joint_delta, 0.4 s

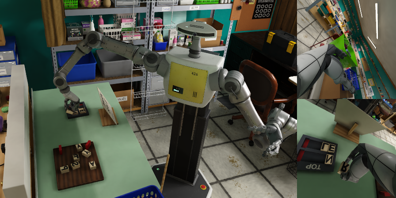R joints 49 103 -111 73 -35 60 15, 295 -720 97, 13 -26 -96, -41 86 -29, 23, tips 14 23 134, 16 76 135, 7 48 68, -11 47 60. L joints -3 36 50 127 -109 60 -88, 484 437 468, 74 -67 12, -67 -70 24, 104, tips 9 10 133, 25 -112 135, 6 -113 135, -11 -113 131. Torso joints 790. Base. Camera 1507 389 1199, -77 -35 -53, -44 90 6

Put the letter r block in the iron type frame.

R444414429294541688236485t501512497i502486497m500500500r500500500 B500500500
